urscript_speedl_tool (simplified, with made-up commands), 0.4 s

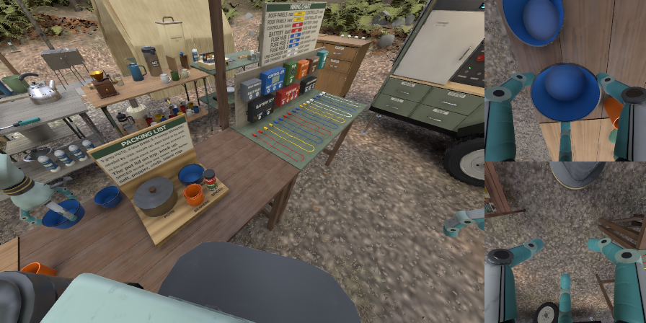R 466 327 110, 0 100 0, -13 0 99, 77, tips 0 -47 147, 41 24 146, -40 23 146. L -673 561 291, 1 100 0, 93 -1 -37, 104, tips 0 61 147, 52 -29 147, -52 -29 147. Base. Head 13 45. Camera 673, 0 71 70, 100 0 0

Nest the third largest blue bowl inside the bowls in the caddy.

right: speedl(in_tool([0.000, 0.000, 0.000, 0.00, 0.00, 0.00]), a=5)
right: rq_move(115)
right: set_thumb([0.000, 0.000, 0.000])
right: set_index([0.000, 0.000, 0.000])
right: set_middle([0.000, 0.000, 0.000])
left: speedl(in_tool([0.075, 0.164, -0.121, 0.01, 0.00, 0.00]), a=5)
left: rq_move(96)
left: set_thumb([0.000, 0.000, 0.000])
left: set_index([-0.003, -0.004, -0.001])
left: set_middle([0.000, 0.000, 0.000])
set_base([0.000, 0.000, 0.000])
set_head([0.00, 0.00])
